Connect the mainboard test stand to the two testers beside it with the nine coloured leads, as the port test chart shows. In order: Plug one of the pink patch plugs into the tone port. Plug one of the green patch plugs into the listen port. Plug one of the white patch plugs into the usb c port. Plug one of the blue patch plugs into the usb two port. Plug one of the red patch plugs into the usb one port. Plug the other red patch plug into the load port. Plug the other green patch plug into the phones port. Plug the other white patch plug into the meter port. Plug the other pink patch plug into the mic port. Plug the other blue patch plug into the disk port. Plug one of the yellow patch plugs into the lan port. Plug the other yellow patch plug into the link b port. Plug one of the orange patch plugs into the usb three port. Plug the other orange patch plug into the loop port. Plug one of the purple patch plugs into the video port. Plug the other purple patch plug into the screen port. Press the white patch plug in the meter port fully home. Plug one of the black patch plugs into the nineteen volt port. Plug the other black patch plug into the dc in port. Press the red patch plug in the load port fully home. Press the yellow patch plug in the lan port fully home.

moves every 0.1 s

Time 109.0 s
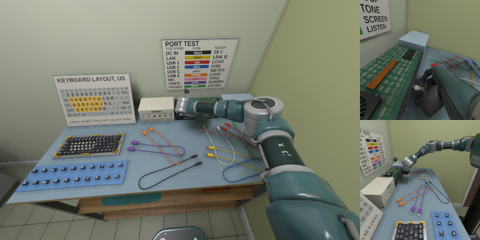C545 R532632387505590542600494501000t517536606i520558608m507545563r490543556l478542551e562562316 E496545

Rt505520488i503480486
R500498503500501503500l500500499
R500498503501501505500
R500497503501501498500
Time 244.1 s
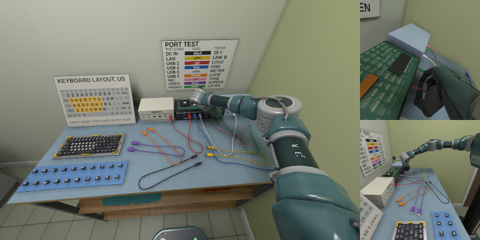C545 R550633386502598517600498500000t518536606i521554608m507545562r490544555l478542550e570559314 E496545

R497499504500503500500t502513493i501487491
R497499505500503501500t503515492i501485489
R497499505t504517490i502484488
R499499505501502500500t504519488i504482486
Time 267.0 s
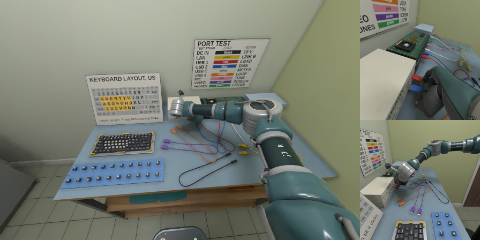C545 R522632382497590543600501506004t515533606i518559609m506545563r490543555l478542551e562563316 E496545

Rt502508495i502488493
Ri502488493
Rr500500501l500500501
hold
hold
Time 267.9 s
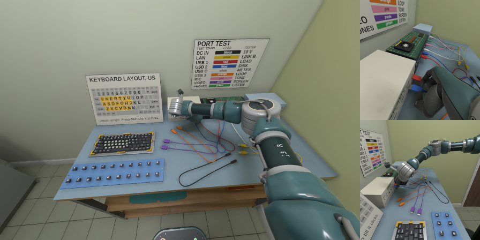C545 R521631383498590544600501503004t516533606i518559609m506545562r490543556l477542551e561563316 E496545

R498498502
R499500503
R500501502
R500501501t502510495i503487492m500500501l501500500
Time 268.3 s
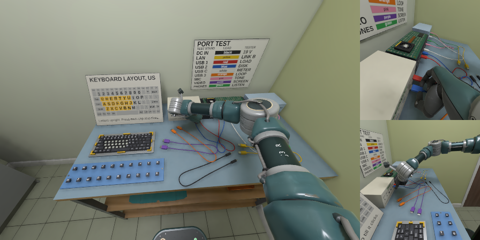C545 R521631384498590544600502502004t515533606i518559609m506545562r490543556l477542551e560563317 E496545

R500502501t502512494i503485491
R500502501t503513493i503483490
R500502501t503515492i501482489
R501503501t504517490i503480487
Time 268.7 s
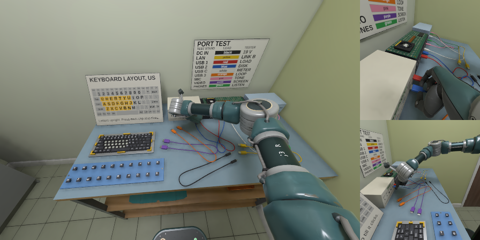C545 R521632384498590544600502502004t515533606i519559609m506545563r490543556l478542551e560564316 E496545

R501503501t504519489i504479485
R501503501
hold
R500500501
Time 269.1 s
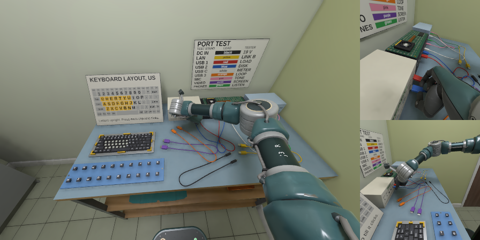C545 R522633384498590544600501502004t515533606i518559609m506545563r490543556l478542551e560564316 E496545

R499498501
R498497501
hold
R498498501
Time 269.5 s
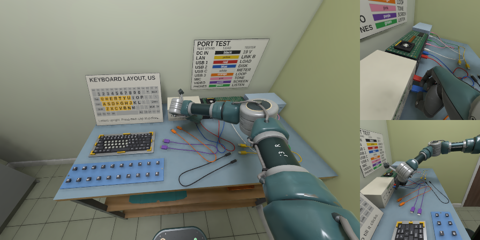C545 R521632384498590544600501502004t514533606i518559609m506545563r490543556l478542551e559564316 E496545

hold
hold
hold
R499499502
hold
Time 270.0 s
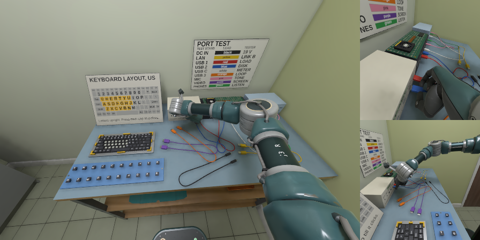C545 R522632384498590543600501502004t514533606i518559609m506545563r490543556l478542551e559564317 E496545

hold
R498499502
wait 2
R499499498
R500499494t506519489
R500499493
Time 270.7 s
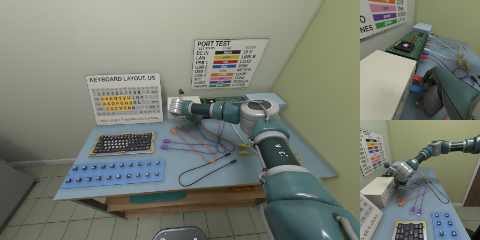C545 R522632383498590544600502502004t515533606i518559609m506545563r490543556l478542551e560564316 E496545

R500499495t505515491i504482488
Rt504511494i503486491m500500499r500500499l500500499
Rt503509495i502488493
hold
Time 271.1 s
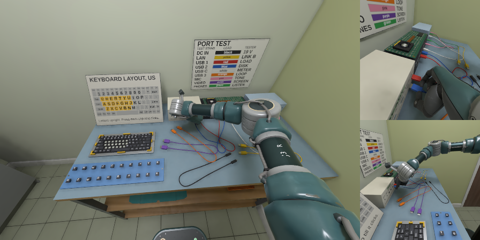C545 R522632382498590544600502502004t517533607i518559609m506545562r490543555l478542550e561564316 E496545

Rl501500501
hold
hold
R499499499501499499500
R499500499501498499500
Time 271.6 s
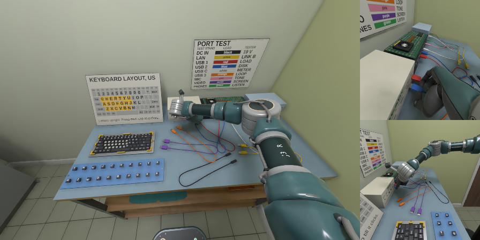C545 R522632382498590544600501502004t518533607i518559609m506545562r490543555l478542551e561564316 E496545

R499500499501497499500
hold
R498499499500498500500
R498499499500497500500
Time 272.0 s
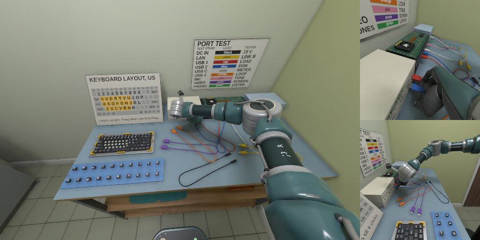C545 R522632382497590544600500506004t518533607i518559609m506545562r490543555l478542551e562564316 E496545

R498500499501497499500
R499500499501497499500
Rt500510495m500500501
hold
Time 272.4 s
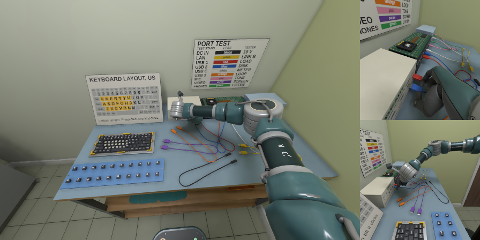C545 R521632383496589545600500510004t517533607i518559609m506545562r490543555l478542551e562563316 E496545

hold
hold
hold
hold
R499499499499500499500
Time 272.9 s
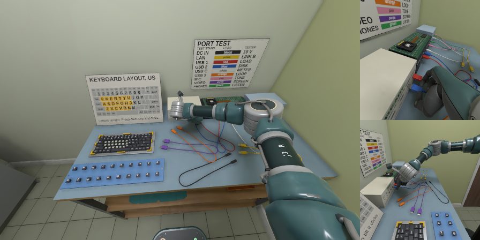C545 R521632383496589545600500510004t517533607i518559609m506545563r490543555l478542551e562563316 E496545

R499499499499501498500
R499498499499501498500
R499499499499500498500
R499499499499500498500
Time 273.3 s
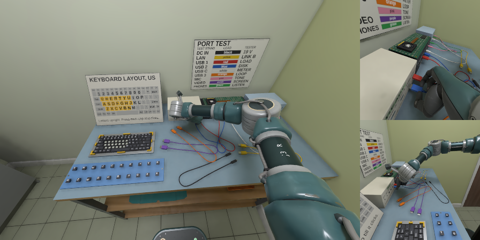C545 R521632382499590543600497509004t517533607i518559609m506545563r490543555l478542551e561563316 E496545

R499499499499501498500
R499498499499501499500
R499499500499500499500
R499499502
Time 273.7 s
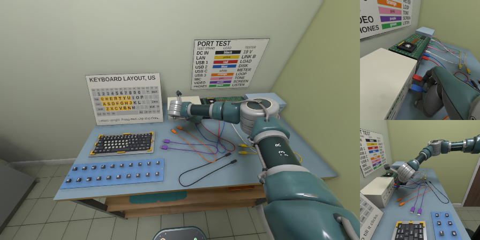C545 R522632383501591542600495508004t517533607i518559609m506545563r490543555l478542551e560563316 E496545

R499499503
R499499503
hold
Rt501512493i503485491r500500501
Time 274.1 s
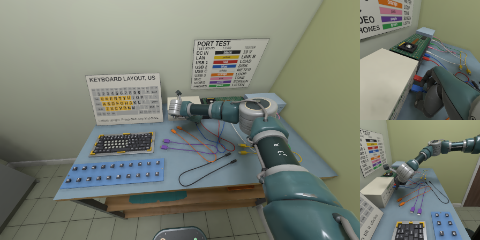C545 R522632384501591542600495508004t516533607i518559609m506545563r490543555l478542551e559563317 E496545

Rt502514492i504483489
Rt502516491i504482488
Rt503517490i504480486
Rt504519488i505478484
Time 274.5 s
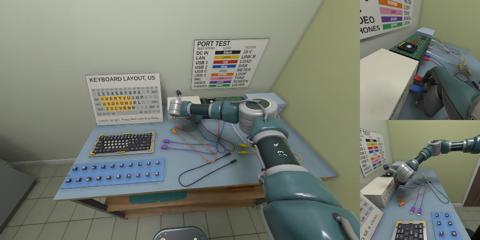C545 R522632384501591542600495508004t515533606i518559609m506545563r490543556l478542551e559563317 E496545

Rt504520488
hold
hold
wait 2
R498499500500500503500
